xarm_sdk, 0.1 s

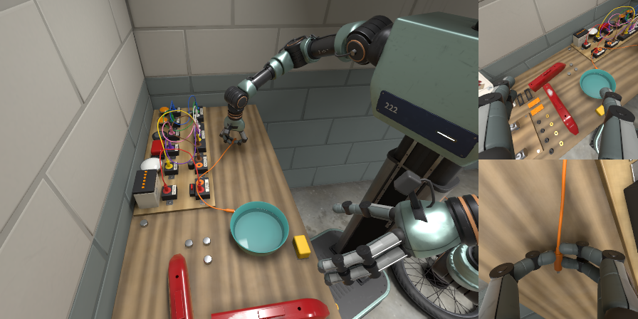R 346 -535 35, 1 -9 -100, 65 -76 7, 4, tips 0 -11 128, 12 9 130, -12 11 130. L 499 115 363, 56 -56 -61, -79 -57 -22, 126, tips 0 75 145, 12 -74 147, -12 -74 147. Base. Camera 741 214 710, -37 -64 -67, -88 48 2
right.set_servo_cartesian([345.9, -534.5, 34.7, 175.9, 3.0, 40.1])
right.set_gripper_position(28)
right.move_thumb(0.0, -11.4, 128.1)
right.move_index(11.5, 9.1, 130.1)
right.move_middle(-11.5, 10.6, 130.1)
left.set_servo_cartesian([498.5, 114.9, 362.6, -160.4, -49.6, -69.6])
left.set_gripper_position(850)
left.move_thumb(0.0, 75.1, 145.4)
left.move_index(11.5, -74.1, 146.5)
left.move_middle(-11.5, -74.1, 146.5)
base.move(0.0, 0.0, 0.0)

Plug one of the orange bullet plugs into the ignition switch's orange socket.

right.set_servo_cartesian([340.0, -523.0, 37.2, 176.8, 3.8, 40.1])
right.set_gripper_position(0)
right.move_thumb(0.0, 0.3, 120.7)
right.move_index(11.5, -0.4, 124.2)
right.move_middle(-11.5, -0.2, 124.6)
left.set_servo_cartesian([498.3, 114.7, 362.6, -160.4, -49.6, -69.7])
base.move(0.0, 0.1, 0.0)
